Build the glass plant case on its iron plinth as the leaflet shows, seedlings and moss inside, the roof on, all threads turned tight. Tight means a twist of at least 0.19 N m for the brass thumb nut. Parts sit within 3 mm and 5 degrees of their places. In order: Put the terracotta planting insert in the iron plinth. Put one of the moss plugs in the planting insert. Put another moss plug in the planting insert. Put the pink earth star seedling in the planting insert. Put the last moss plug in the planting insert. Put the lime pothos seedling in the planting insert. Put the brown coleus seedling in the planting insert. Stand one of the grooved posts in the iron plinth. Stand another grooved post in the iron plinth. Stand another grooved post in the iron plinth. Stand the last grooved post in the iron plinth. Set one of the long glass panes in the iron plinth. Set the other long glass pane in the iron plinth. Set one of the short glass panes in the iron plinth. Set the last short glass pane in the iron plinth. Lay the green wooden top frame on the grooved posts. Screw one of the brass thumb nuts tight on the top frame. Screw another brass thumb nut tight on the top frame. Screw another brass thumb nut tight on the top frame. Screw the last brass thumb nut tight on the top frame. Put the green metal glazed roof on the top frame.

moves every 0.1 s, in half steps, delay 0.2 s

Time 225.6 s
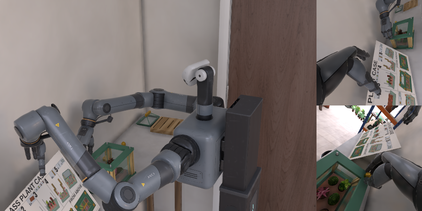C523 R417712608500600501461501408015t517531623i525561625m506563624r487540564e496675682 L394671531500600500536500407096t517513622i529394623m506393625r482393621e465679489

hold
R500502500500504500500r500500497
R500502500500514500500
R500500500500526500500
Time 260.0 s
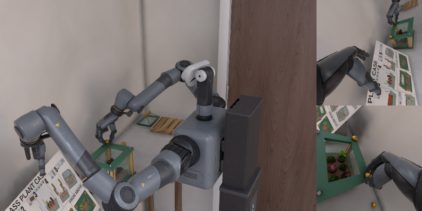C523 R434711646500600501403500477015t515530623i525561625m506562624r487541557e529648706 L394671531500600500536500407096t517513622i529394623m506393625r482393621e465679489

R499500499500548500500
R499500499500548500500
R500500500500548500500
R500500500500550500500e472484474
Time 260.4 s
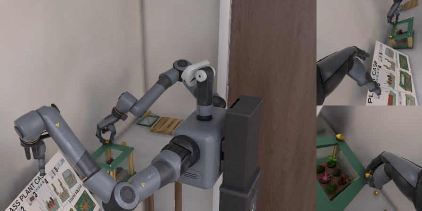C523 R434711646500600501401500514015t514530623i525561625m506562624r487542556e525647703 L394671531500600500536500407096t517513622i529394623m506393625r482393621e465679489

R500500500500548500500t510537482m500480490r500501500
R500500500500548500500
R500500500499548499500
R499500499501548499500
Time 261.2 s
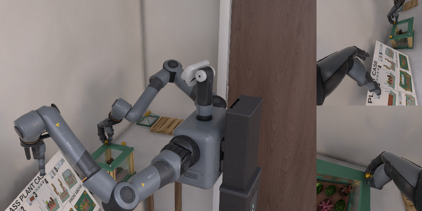C523 R433711646500600501439499579015t512530623i525560624m506562625r486543556e512643691 L394671531500600500536500407096t517513622i529394623m506393625r482393621e465679489

R500500500500498500500t514538482
hold
Rt515538481
R500500500
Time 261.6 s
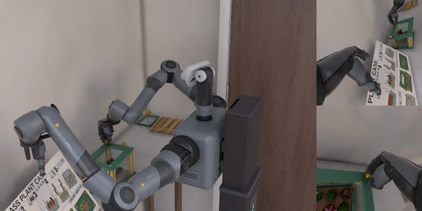C523 R433711646499600501440499580015t513530623i525560624m506562625r486543556e511643690 L394671531500600500536500407096t517513622i529394623m506393625r482393621e465679489

hold
Rt513534485i499483493m500483491
Rt506515496i499493498m500492497
Rt500499500i500501500m500500501
Rt500499500m500501500
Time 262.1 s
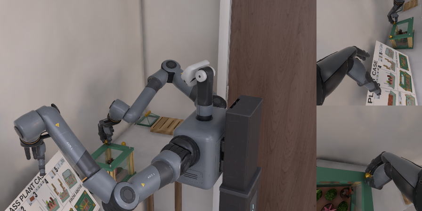C523 R433711646500600501439499580015t513530623i525560625m506562625r486543556e511643690 L394671531500600500536500407096t517513622i529394623m506393625r482393621e465679489

Rt500499500i500502500m500502500
Rt500499500i500502500m500502499
Rt501497500i500505500m500504500
Rt503491500i501511500m500510500r500499505
Rt503493500m500508500r500497506
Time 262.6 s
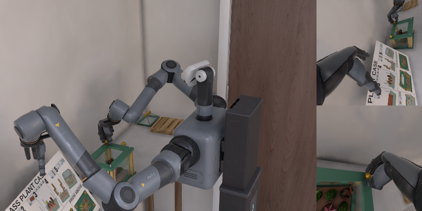C523 R433711646500600501440499580021t513527623i525563625m506565625r486543556e511643690 L394671531500600500536500407096t517513622i529394623m506393625r482393621e465679489

Rr500497507
Rt502500501i500502500r500499505
Rr500500504
Rt501501500
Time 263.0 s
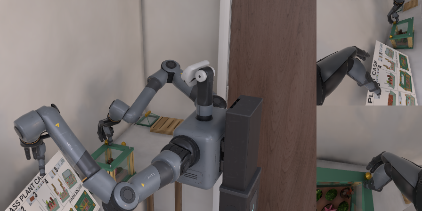C523 R433711646500600501440499580038t516520623i526573625m506573625r487540563e511643690 L394671531500600500536500407096t517513622i529394623m506393625r482393621e465679489

Rr500500502
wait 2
R501498501
R501486501
R500470503
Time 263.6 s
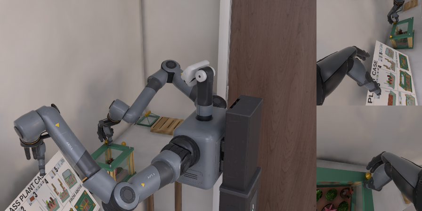C523 R433711646500600501440499580037t517521623i526573625m506573625r487540567e511643690 L394671531500600500536500407096t517513622i529394623m506393625r482393621e465679489

R499460520500504500500
R500458540500510500500
R499480562500516500500
R498514582500522500500e521506524
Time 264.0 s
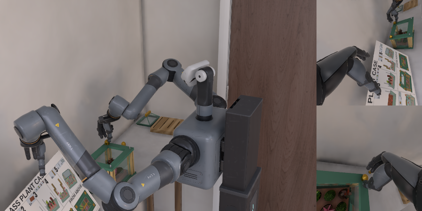C523 R433704650500600501443499582037t517521623i526573625m506573625r487540567e514641691 L394671530500600500536500407096t517513622i529394623m506393625r482393621e465679489

R498550585500522500500e516518524
R498574576500520500500e506534524
R496588571500518500500e499542523
R493590568500516500500e496538517
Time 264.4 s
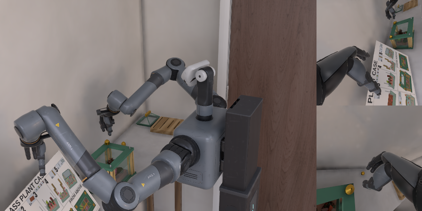C523 R433710665500600500455500589037t517521623i526573625m506573625r487540567e517645697 L394671531500600500536500407096t517513622i529394623m506393625r482393621e465679489

R489590566499516501500
R485586564499516501500
R484572554500512500500
R488552540501508501500
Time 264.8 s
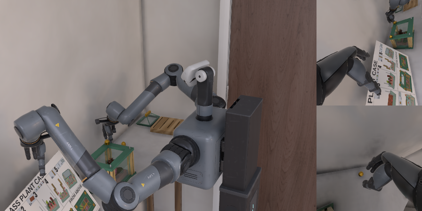C523 R431732682500600499468501595037t517521623i526573625m506573625r487540567e515655700 L394671531500600500536500407096t517513622i529394623m506393625r482393621e465679489

R493528522501504501500
hold
hold
hold
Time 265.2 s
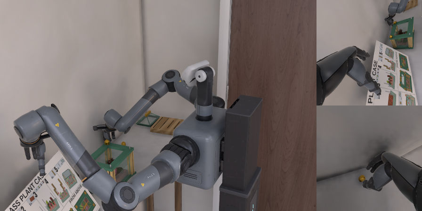C523 R429740688500600500472500596037t517521623i526573625m506573625r487540567e514659700 L394671531500600500536500407096t517513622i529394623m506393625r482393621e465679489

R500510500500502500500
R500522500e493504495
R500534497
R500540497
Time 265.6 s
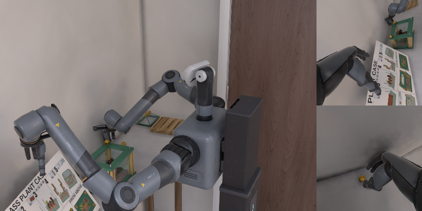C523 R429741688500600500472500596037t517521623i526573625m506573625r487540567e513660700 L394671531500600500536500407096t517513622i529394623m506393625r482393621e465679489

R501536499
R500522500
R500510500
hold
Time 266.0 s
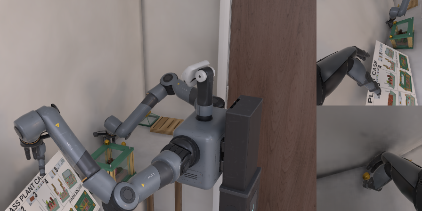C523 R429749688500600500472500596037t517521623i526573625m506573625r487540567e511663699 L394671531500600500536500407096t517513622i529394623m506393625r482393621e465679489

hold
Rt500502500i500497500m500497500
Rt500504500i499494500m500494500
hold
Rt500504500i499494500m500494500
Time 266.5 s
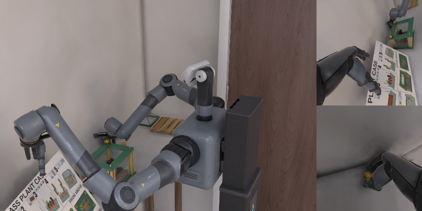C523 R429750688500600500472500596035t517521623i526572625m506572625r487540567e511664699 L394671531500600500536500407096t517513622i529394623m506393625r482393621e465679489

Rt500503501i499494500m500494500
Rt500503501i499494500m500494500
Rt500504500i499494500m500494500
Rt500506500i499494500m500494500
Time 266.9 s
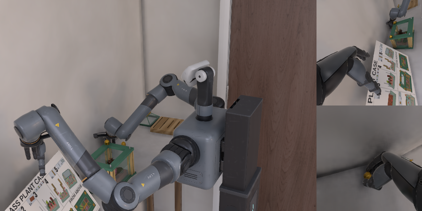C523 R429750688500600500472500596023t517526624i525565625m506565625r487540567e511664699 L394671531500600500536500407096t517513622i529394623m506393625r482393621e465679489

Rt500505499i500498499m500498499
Rt501509498i500497498m500498498r500500498
Rt501513496i500495498m500496497r500500497
hold
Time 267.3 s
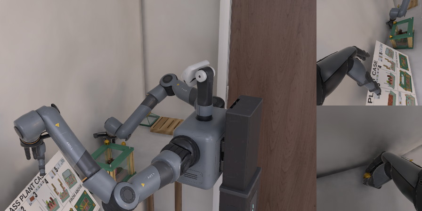C523 R429749688500600500472500596019t517527624i525562625m506562625r487540566e511664699 L394671531500600500536500407096t517513622i529394623m506393625r482393621e465679489

Ri499493498m500493498r500500497
Rr500500497
hold
Rr500500497
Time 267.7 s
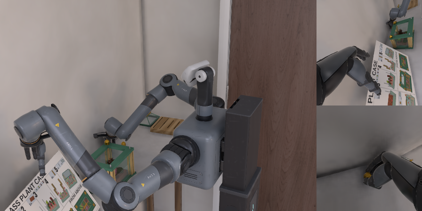C523 R429750688500600500472500596017t516529623i525562625m506562625r487540563e511664699 L394671531500600500536500407096t517513622i529394623m506393625r482393621e465679489

hold
R500496500
R502482496501496501500t502512497r500501497
R502464487501490501500
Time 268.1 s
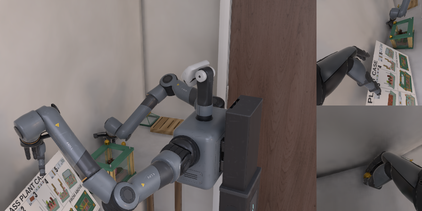C523 R429749688500600500472500596017t516528624i525561625m506561625r487540560e511664699 L394671531500600500536500407096t517513622i529394623m506393625r482393621e465679489

R504442472500476500500e519464507
R510424457499462499500e529450509
R512414441500448500500r500501499e539446511
R512412433500440500500
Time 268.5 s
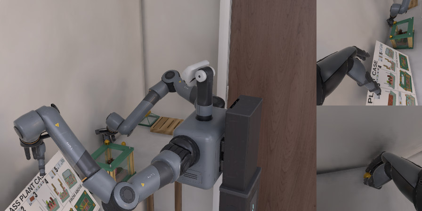C523 R430738682500600500456500590017t517528624i525561625m506561625r487541557e516656701 L393671531500600500536500407096t517513622i529394623m506393625r482393621e465679489

R513412430499436499500
R511412428499436499500
R511414428500436500500
R511418428500436500500e533466501
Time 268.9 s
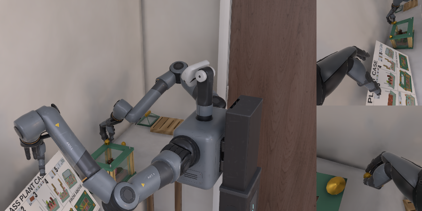C523 R433716664500600500416499555017t517528624i525561625m506561625r486542556e525647703 L394671531500600500536500407096t517513622i529394623m506393625r482393621e465679489

R513432430499436499500e524470497
R511446428499436499500
R511468428499438499500
R511486431500438500500
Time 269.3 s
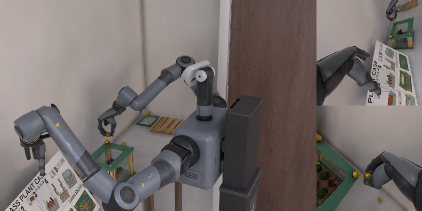C523 R435703650500600501401500514017t517528624i525561625m506561625r486542556e530641703 L394671530500600500536500407096t517513622i529394623m506393625r482393621e465679489

R511498431500436500500
R511502428499436499500e482504492
R511504428499438499500e475506490
R511502428497438500500e468512488
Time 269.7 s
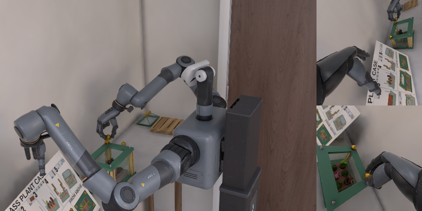C523 R437702635500600501406500467017t517528624i525561625m506561625r486542556e528642702 L394671531500600500536500407096t517513622i529394623m506393625r482393621e465679489

R511502428499436499500e461518486
R511502431500436500500e454524482
R511504431500436500500e449530479
R511502428500436500500e444536473
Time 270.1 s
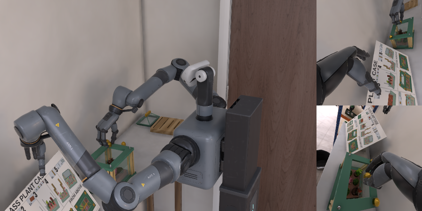C523 R440702617500600501437501423017t517528624i525561625m506561625r486542556e520646699 L394671531500600500536500407096t517513622i529394623m506393625r482393621e465679489

R511502428500438500500e441538467
R511502431500438500500e440540460
R509506438500444500500e446538457
R509512447499452499500e456528456
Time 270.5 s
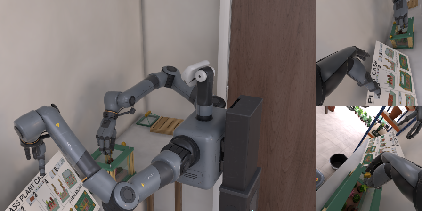C523 R442703603499600501474501403017t517528624i525561625m506561625r486542556e507654692 L394671531500600500536500407096t517513622i529394623m506393625r482393621e465679489

R508514464497466500500e469522468
R504514480499482501500
R502510493
R501504499500498500500
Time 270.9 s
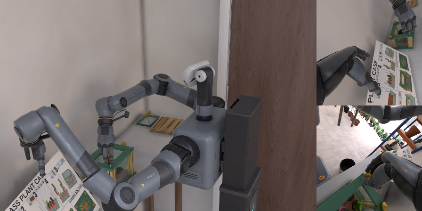C523 R443706594499600500501500400017t517528624i525561625m506561625r486542556e500659685 L394671530500600500536500407096t517513622i529394623m506393625r482393621e465679489

hold
hold
hold
R500502500
R500504500501502501500
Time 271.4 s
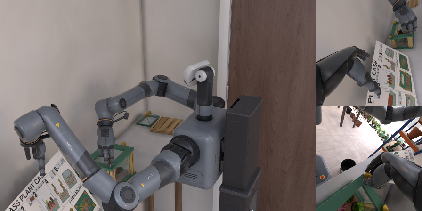C523 R443706594499600500501500400017t517528624i525561625m506561625r486542556e499659684 L394671531500600500536500407096t517513622i529394623m506393625r482393621e465679489

R500508500
R499508501
R501510501
R501508501
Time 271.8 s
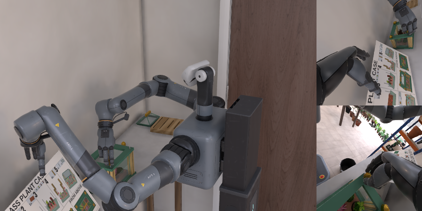C523 R443708594499600501500501400017t517528624i525561625m506561625r486542556e499660684 L394671531500600500536500407096t517513622i529394623m506393625r482393621e465679489

R500508500
R500510500
R500510500
R500506500
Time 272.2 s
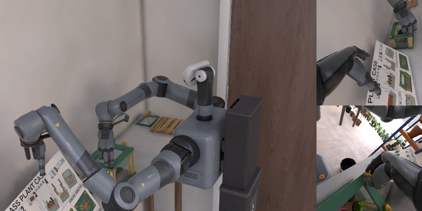C523 R443710594499600501500501400017t517528624i525561625m506561625r486542556e499661685 L394671531500600500536500407096t517513622i529394623m506393625r482393621e465679489

R500502500
hold
hold
R499502501501538499500t500514497i499493498m500494497r500501500
R497500503501578499500e537432521
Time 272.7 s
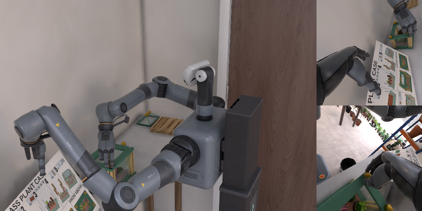C523 R443711595499600501500501400017t517528624i525561625m506561625r486542556e499661685 L394671531500600500536500407096t517513622i529394623m506393625r482393621e465679489

R497500503500588500500e544398504
R497500503499582501500t501514496m500493497
R497500503499578501500
R499502501500578500500e514456480
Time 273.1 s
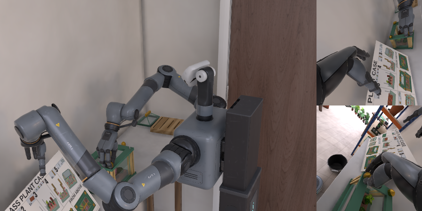C523 R443711595500600501438501421017t516528624i525562625m506561625r486543556e507643685 L394671530500600500536500407096t517513622i529394623m506393625r482393621e465679489

R500502500500582500500e488510492
R500500500499588501500e474530491
R499500501499598501500
R500500500500608500500
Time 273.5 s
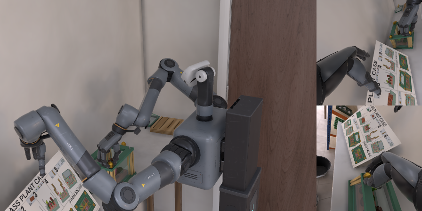C523 R443711594500600501406501465017t516528624i525561625m506561625r486543556e506641682 L394671531500600500536500407096t517513622i529394623m506393625r482393621e465679489

R499500499501614501500e466474407
R501500499501612501500
R501500499500576500500
R501500499500530500500
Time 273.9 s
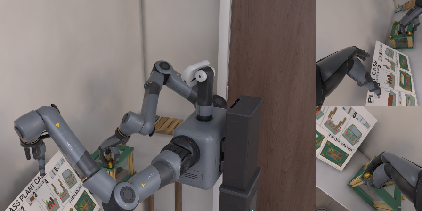C523 R443710594500600500411500546017t516528624i525561625m506561625r486543556e499637665 L394671530500600500536500407096t517513622i529394623m506393625r482393621e465679489

hold
Rt504514497
Rt503512497i500494498m500493497
R503498497t501505499i500497499m500497499
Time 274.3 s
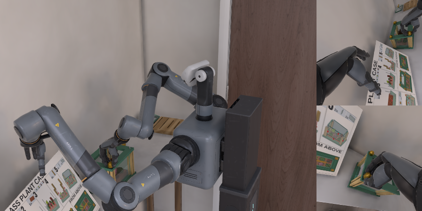C523 R443711594499600500418500557017t516528624i525561625m506561625r486543556e498637661 L394671531500600500536500407096t517513622i529394623m506393625r482393621e465679489

R504496499500500497500t499500500i500501500m500501500
R501498501500488497500t499499500m500501500e507494507
R499498501500474500500t499498500i500501500m500501500
R496498504500468500500t500497500i500502500m500502500
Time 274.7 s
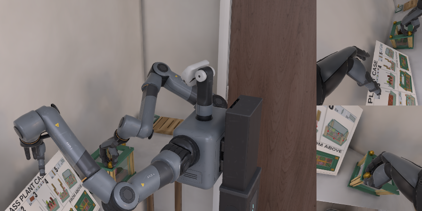C523 R443710594501600500416501554020t516527624i525563625m506563625r486543556e498637662 L393671531500600500536500407096t517513622i529394623m506393625r482393621e465679489

R490500506500466500500t500496500i500505500m500505500
R484502506500466500500t501491499i501510499m500510499r500499504
R484502503500466500500i501508500r500499505
R485502495500466500500t501496499m500505500r500499505
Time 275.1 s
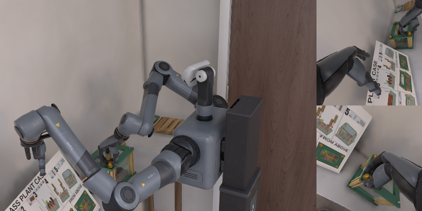C523 R441710595500600501405500531032t516519624i525568625m506568625r486543557e500638668 L394671530500600500536500407096t517513622i529394623m506393625r482393621e465679489

R485502484500466500500r500499505
R484500479499466501500t501503500r500499505e499508508
R481500482497466500500t500505500r500499504e499508508
R481500490499466499500t500507500r500499503
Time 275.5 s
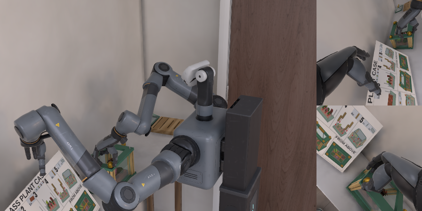C523 R438710592500600501400500506044t517513623i526573625m506573625r487541564e500640671 L394671531500600500536500407096t517513622i529394623m506393625r482393621e465679489

R480500499500466500500t499508500
R481500506499466501500t498508500
R487500512499466501500t496508500
R492500518500466500500t494507499
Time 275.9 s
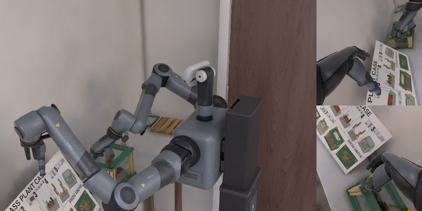C523 R434710590500600501402500480040t522516624i526573625m506573625r487540567e500643675 L394671530500600501536501407096t517513622i529394623m506393625r482393621e465679489

R496502522500466500500t492504499
R506502522500466500500t491497500e514504528
R515502516500466500500t493494501 L501498504
R521502505500464500500t495491501 L503498500
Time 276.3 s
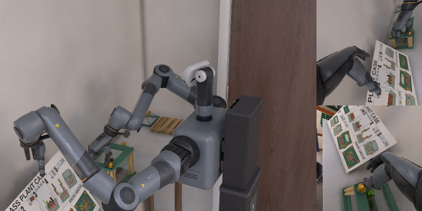C523 R433710593500600501410500456028t517528622i526573625m506573625r487540567e502645680 L393671531500600500536500407096t517513622i529394623m506393625r482393621e465679489

R527502497499464499500t498490501
R527502492499466499500t501491501
R528502486501466499500t504492501
R525500480501466499500t506495501
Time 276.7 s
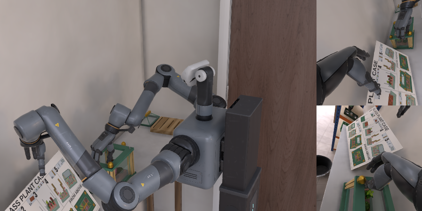C523 R439711593499600501427500431039t510517623i526573625m506573625r487540567e504647685 L393671531500600500536500407096t517513622i529394623m506393625r482393621e465679489

R521498476499466499500t507499500
R513498472499466499500t507503500e489512491 L500500497
R507500475500466500500t505505500
R500500479500466500500t502507500
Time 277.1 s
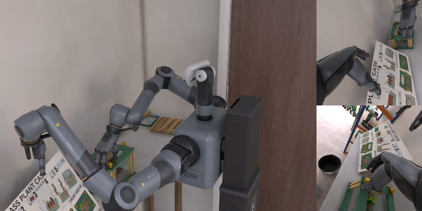C523 R442711589499600501445501417046t517511624i526573625m506573625r487540567e503649684 L394671531500600500536500407096t517513622i529394623m506393625r482393621e465679489

R494500481499466499500t500509500
R488500487500466500500t498509499
R485500492500466500500t496509499 L499502501
R483500502500464500500t494507499
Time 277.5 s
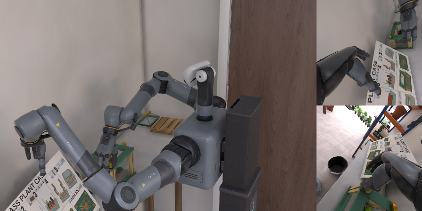C523 R443711585499600501468501405041t523516624i526573625m506573625r487540567e499656681 L394671530500600500536500407096t517513622i529394623m506393625r482393621e465679489

R482500510500464500500t493503499e484528485
R489502515501466499500t493499500
R497502521501466499500t494495501
R506502524500466500500t495492501 L500498503
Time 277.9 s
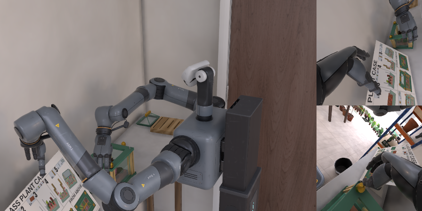C523 R440711585499600501494501400029t518528622i526573625m506573625r487540567e495662678 L394671530500600500537500407096t517513622i529394623m506393625r482393621e465679489

R513502523500466500500t498490502
R519502521501464499500t500488502 L501498501
R524502518500466497500t503488502
R529500512500466497500t506492501e499504496
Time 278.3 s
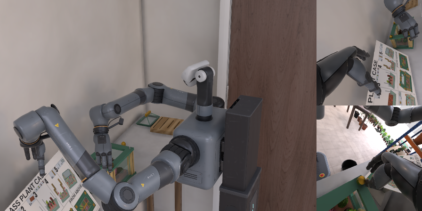C523 R441711590498600501520501402035t510521623i526573625m506573625r487540567e494667678 L393671530500600500536500407096t517513622i529394623m506393625r482393621e465679489

R532500506501466499500t507497500
R530500498501466499500t506501500
R526500493501466499500t505505500
R519500488501466499500t503507500
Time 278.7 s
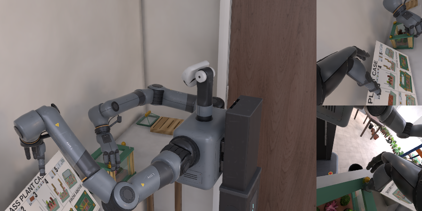C523 R448711591499600500548501412047t517510624i526573625m506573625r487540567e493668676 L394671531500600500536500407096t517513622i529394623m506393625r482393621e465679489

R515500484501466499500t501510499
R510500481501466499500t499512499
R503500479500466500500t496514499 L502500496
R494500481500464500500t495513499e483498451
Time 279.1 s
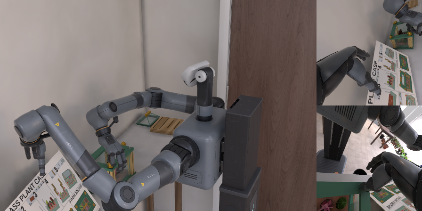C523 R451711590499600501566501425045t524512624i526573625m506573625r487540567e490670670 L394671531500600500536500407096t517513622i529394623m506393625r482393621e465679489

R487500485500464500500t492509499e483494448
R481500493500464500500t491502500e487494450
R480502504500464500500t490497500e491496454
R483502517500466500500t492494501e495488464 L498498504
